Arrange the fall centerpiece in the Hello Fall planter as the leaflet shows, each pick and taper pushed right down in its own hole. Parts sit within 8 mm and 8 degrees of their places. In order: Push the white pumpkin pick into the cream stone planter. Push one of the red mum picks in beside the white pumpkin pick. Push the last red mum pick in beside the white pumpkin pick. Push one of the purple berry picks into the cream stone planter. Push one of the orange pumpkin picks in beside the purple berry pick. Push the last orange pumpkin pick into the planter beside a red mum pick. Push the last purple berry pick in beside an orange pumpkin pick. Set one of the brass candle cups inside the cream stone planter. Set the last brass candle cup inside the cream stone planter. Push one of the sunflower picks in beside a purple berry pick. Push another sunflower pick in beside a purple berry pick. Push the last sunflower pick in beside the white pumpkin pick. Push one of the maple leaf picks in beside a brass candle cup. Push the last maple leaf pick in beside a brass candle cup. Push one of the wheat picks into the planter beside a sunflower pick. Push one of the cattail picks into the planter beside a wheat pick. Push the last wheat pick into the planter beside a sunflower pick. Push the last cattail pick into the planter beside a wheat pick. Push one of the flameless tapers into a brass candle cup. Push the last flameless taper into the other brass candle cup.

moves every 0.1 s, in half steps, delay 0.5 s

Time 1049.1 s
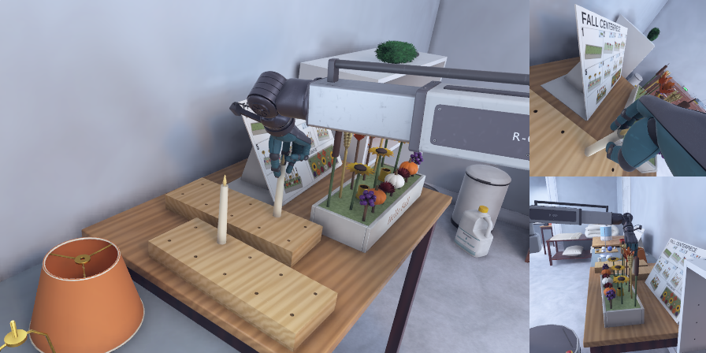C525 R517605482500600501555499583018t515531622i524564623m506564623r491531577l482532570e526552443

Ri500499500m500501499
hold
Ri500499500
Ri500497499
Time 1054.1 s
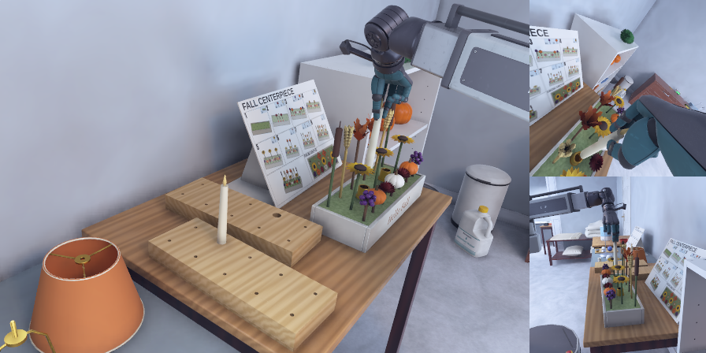C525 R572573502500600500555500583011t515535622i524561623m506560623r492530574l482532566e575526456

R498506501
R497510504
R497514504
R497516504
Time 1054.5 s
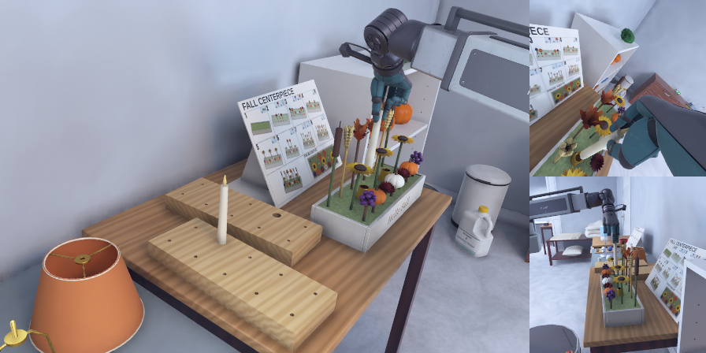C525 R572574502500600500555500583011t515535622i524561623m506560623r492530574l482532566e575526456

R497516504
R496510502
R496506502
hold
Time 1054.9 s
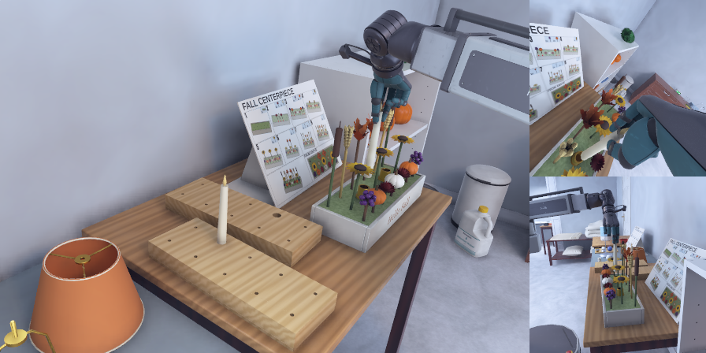C525 R572575502500600500555500583011t515535622i524561623m506560623r492530574l482532566e575528456

hold
hold
hold
hold
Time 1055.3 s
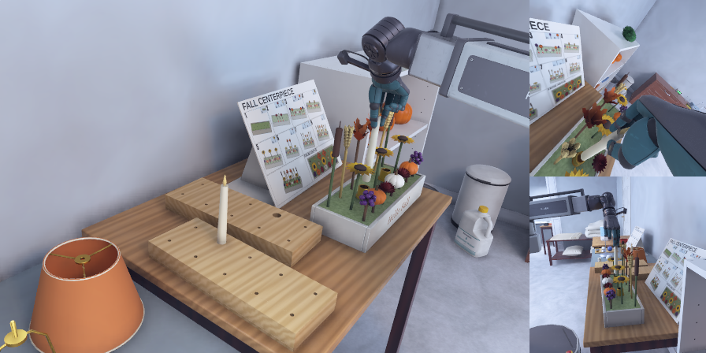C525 R572578503500600500555500583011t515535622i524561623m506560623r492530574l482532566e574530457

R498506496
R499514494
R499518494
R500516496
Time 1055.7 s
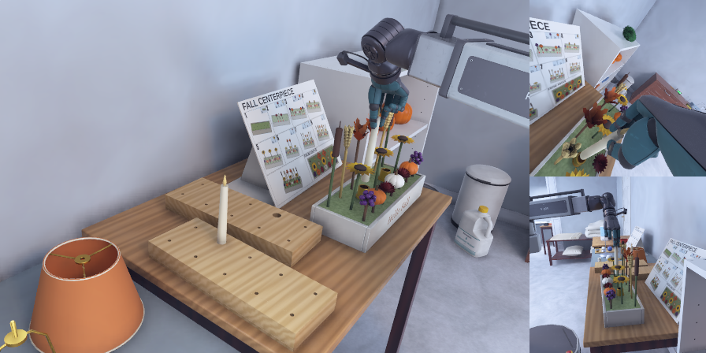C525 R572578503500600500555500583011t515535622i524561623m506560623r492530574l482532566e574530457

R499516498
R497516499
R497510499
hold
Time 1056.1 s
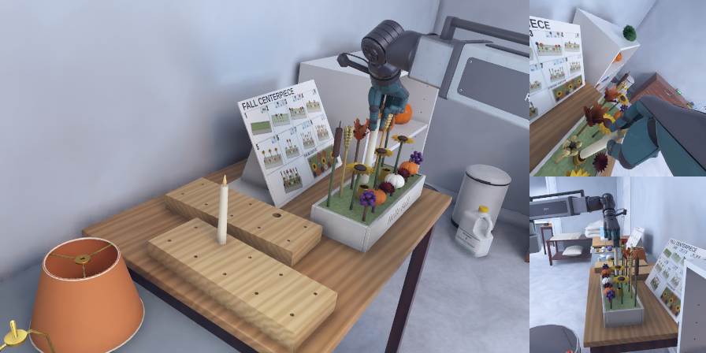C525 R572580502500600500555500583011t515535622i524561623m506560623r492530574l482532566e575531456

hold
hold
hold
R498492501
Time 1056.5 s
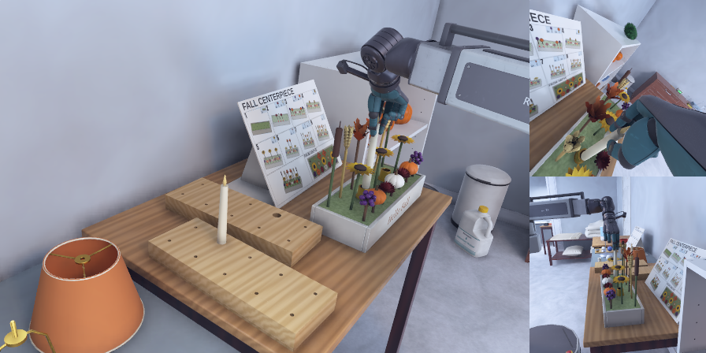C525 R572583502500600500555500583011t515535621i524561623m506560622r492530574l482532566e575534456

R498482501
R498474501
R497472504i499499500m500498500
R498470505
R498472505
R497482504i500499500
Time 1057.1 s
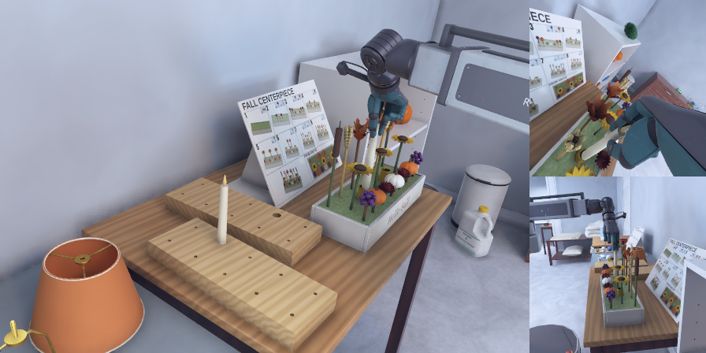C525 R572583502500600500555500583011t515535621i524561623m506559622r492530574l482532566e575534456

hold
hold
hold
hold
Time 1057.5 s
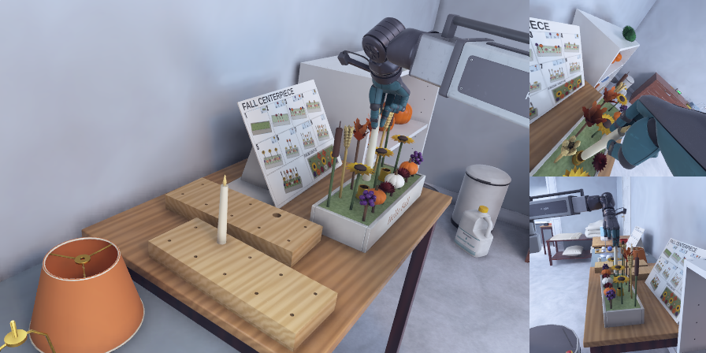C525 R572576503500600500555500583010t515535622i523561623m506559623r492530574l482532566e575528457

R499502498
R499506498
R499510498
R499512498
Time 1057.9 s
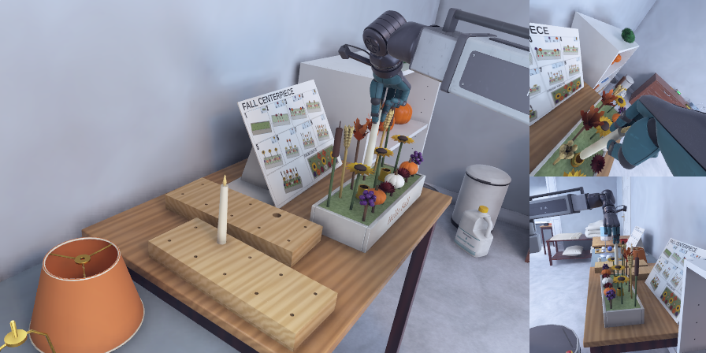C525 R572575503500600500555500583010t515535622i523561623m506559623r492530574l482532566e575527457

R501514497
R501516497
R502512499
R500506500
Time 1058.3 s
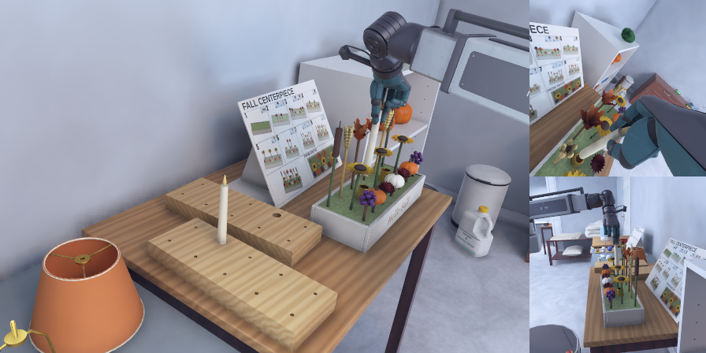C525 R573576503500600500555500583010t515535622i523561623m506559623r492530574l482532566e575528457

hold
hold
R497500499
hold
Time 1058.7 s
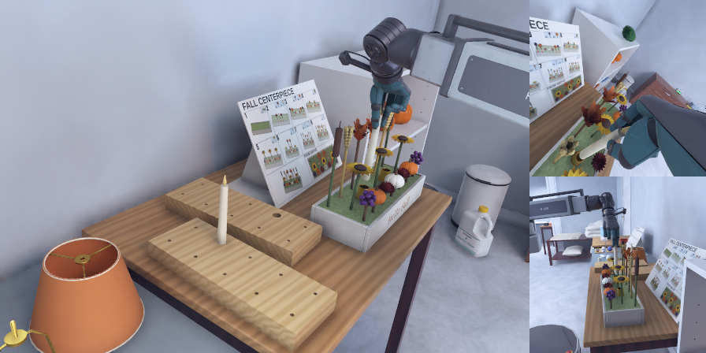C525 R573579502500600500555500583010t515535622i523561623m506559623r492530574l482532566e575531456

hold
hold
R497506499
R496514500
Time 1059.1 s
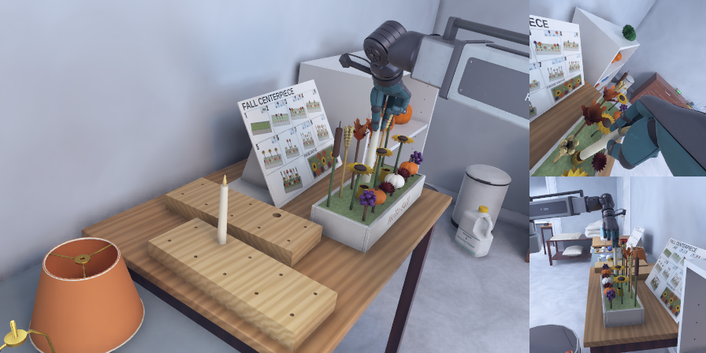C525 R573579502500600500555500583010t515535622i523561623m506559623r492530574l482532566e576531456

R496516500
R496516500
R497516499
R498516501
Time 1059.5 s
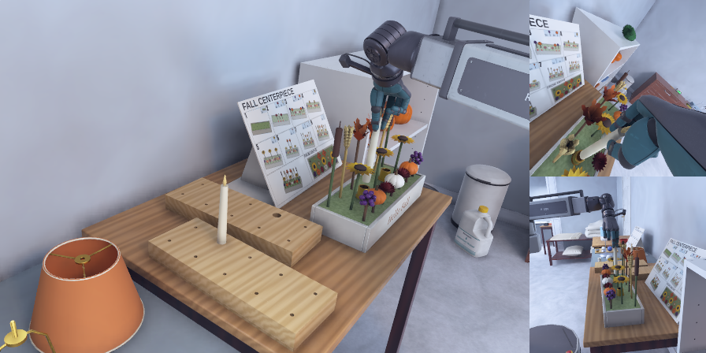C525 R573580502500600500555500583010t515535622i523561623m506559623r492530574l482532566e576531456

hold
hold
R497500499
hold
